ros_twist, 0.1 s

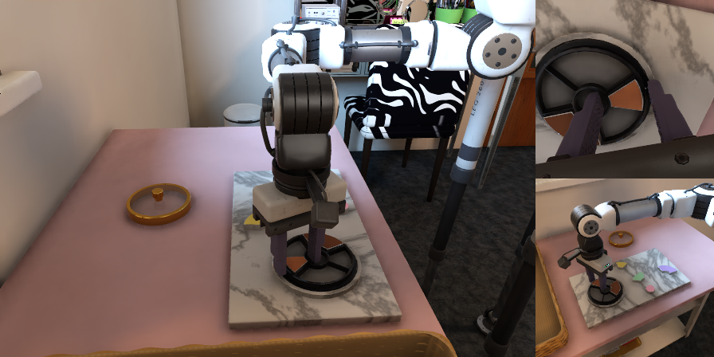R 632 313 43, -1 0 -100, 92 39 -1, 44. Base. Camera 698 718 413, -5 -86 -51, -100 6 0

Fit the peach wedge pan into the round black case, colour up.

twist: {linear: {x: -0.004, y: -0.020, z: 0.045}, angular: {x: 0.00, y: 0.00, z: 0.00}}
gripper: {position: 0.044}
cmd_vel: {linear: {x: 0.000, y: 0.000}, angular: {z: 0.00}}
